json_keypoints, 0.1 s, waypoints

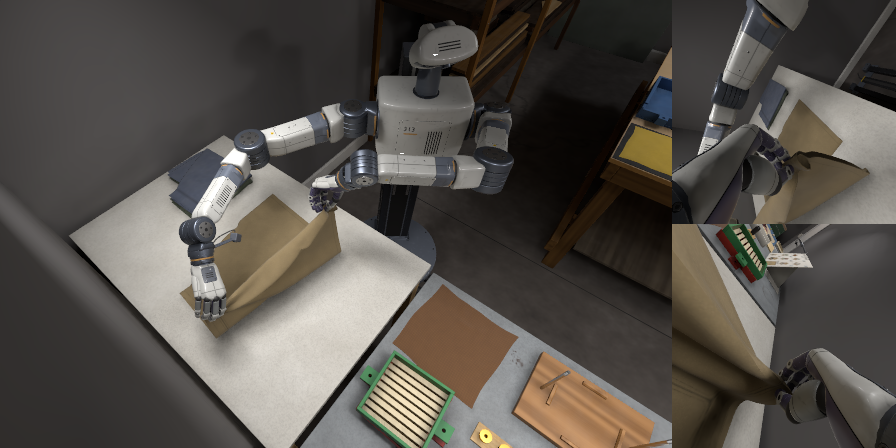R 675 -591 135, 39 -24 -89, 77 62 17, 1, tips 18 46 120, 25 62 126, 4 61 125, -12 56 122, -28 57 109. L 389 -296 240, 27 -21 -94, 71 70 5, 0, tips 18 -46 122, 22 -60 127, 4 -55 125, -13 -50 122, -28 -52 109. Base. Camera 1073 -224 1061, -61 -4 -80, -4 100 -2
{"right": {"points": [628.1, -562.5, 241.7, 666.5, -597.6, 133.1, 682.6, -584.6, 136.6], "thumb": [17.7, 45.9, 120.4], "index": [24.8, 62.3, 125.7], "middle": [3.6, 61.5, 125.4], "ring": [-12.4, 55.7, 121.9], "little": [-28.0, 57.1, 109.0]}, "left": {"points": [357.1, -271.1, 353.4, 396.2, -289.1, 240.9, 381.9, -303.0, 239.9], "thumb": [18.4, -46.1, 122.3], "index": [21.5, -60.3, 126.9], "middle": [4.0, -54.8, 125.0], "ring": [-12.9, -50.3, 121.6], "little": [-27.8, -51.9, 108.9]}, "base": [0.0, 0.0, 0.000]}

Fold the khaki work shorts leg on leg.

{"right": {"points": [628.3, -562.4, 241.9, 666.9, -597.5, 133.3, 682.6, -584.8, 136.7], "thumb": [19.4, 69.8, 106.5], "index": [20.3, 40.1, 116.6], "middle": [4.3, 50.0, 120.4], "ring": [-13.0, 56.5, 121.8], "little": [-27.9, 58.0, 109.0]}, "left": {"points": [358.5, -269.7, 353.3, 396.8, -288.5, 240.7, 382.5, -302.4, 240.0], "thumb": [16.8, -56.6, 118.0], "index": [20.3, -45.5, 121.8], "middle": [4.8, -50.6, 122.7], "ring": [-12.9, -50.2, 121.6], "little": [-27.7, -51.8, 108.9]}, "base": [-0.1, -0.2, 0.000]}
